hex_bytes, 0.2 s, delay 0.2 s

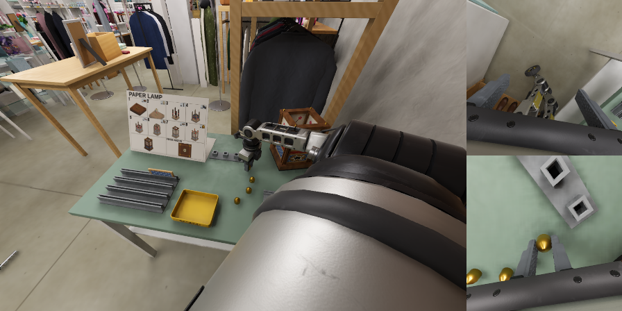R 71 544 474, 0 100 0, 59 0 81, 24. L -410 242 -259, 0 100 0, -20 0 98, 110. Base. Head -50 45. Camera 574, 0 71 71, 100 0 0

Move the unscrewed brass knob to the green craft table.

7FF800809800800800FFF800800800800800800000800800800800800
